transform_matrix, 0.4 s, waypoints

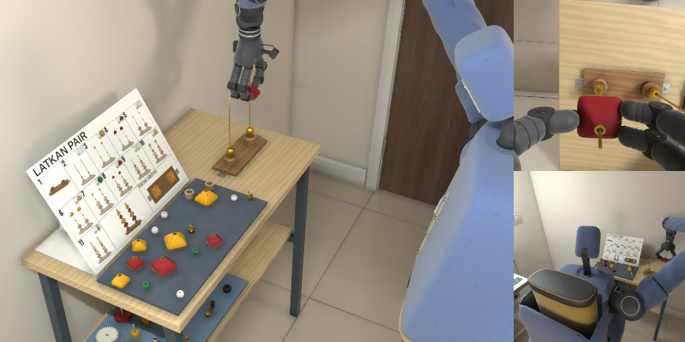R 789 -336 945, 0 0 -100, 0 100 0, 42, tips 0 -33 159, 15 31 160, -15 31 160. Base. Camera -3 1176 1945, 36 -71 -60, -89 -46 1
matrix: -1.000 -0.001 -0.004 0.789 -0.001 1.000 0.003 -0.336 0.004 0.003 -1.000 0.945; gripper: 0.042; thumb: 0.000 -0.033 0.159; index: 0.015 0.031 0.160; middle: -0.015 0.031 0.160
base: 0.000 0.000 0.000

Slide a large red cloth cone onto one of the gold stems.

matrix: -1.000 -0.002 0.000 0.789 -0.002 1.000 0.007 -0.336 0.000 0.007 -1.000 0.895; gripper: 0.027; thumb: 0.000 -0.029 0.157; index: 0.015 0.027 0.159; middle: -0.015 0.028 0.159
base: 0.000 0.000 -0.001
